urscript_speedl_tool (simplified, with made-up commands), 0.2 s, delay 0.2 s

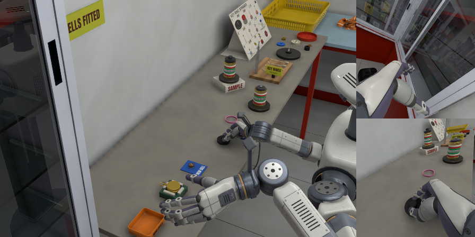R 199 1095 1537, -71 69 16, 21 -1 98, 8, tips 15 31 124, 18 63 126, 6 44 67, -10 40 59, -21 40 54. L -4 695 754, -82 32 47, 50 0 87, 96, tips 15 12 123, 21 -106 124, 4 -106 125, -13 -107 122, -28 -104 102. Base. Camera 1127, 0 54 84, 100 1 0

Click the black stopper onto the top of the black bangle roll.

right: speedl(in_tool([0.032, 0.178, -0.121, -0.12, 0.00, 0.12]), a=5)
right: rq_move(255)
right: set_thumb([0.000, 0.000, 0.000])
right: set_index([0.000, 0.000, 0.000])
right: set_middle([0.000, 0.003, -0.007])
right: set_ring([-0.002, 0.004, -0.005])
right: set_little([-0.001, 0.002, -0.006])
left: speedl(in_tool([0.000, 0.000, 0.000, 0.00, 0.00, 0.00]), a=5)
left: rq_move(0)
left: set_thumb([0.000, 0.000, 0.000])
left: set_index([0.000, 0.000, 0.000])
left: set_middle([0.000, 0.000, 0.000])
left: set_ring([0.000, 0.000, 0.000])
left: set_little([0.000, 0.000, 0.000])
set_base([0.000, 0.000, 0.00])
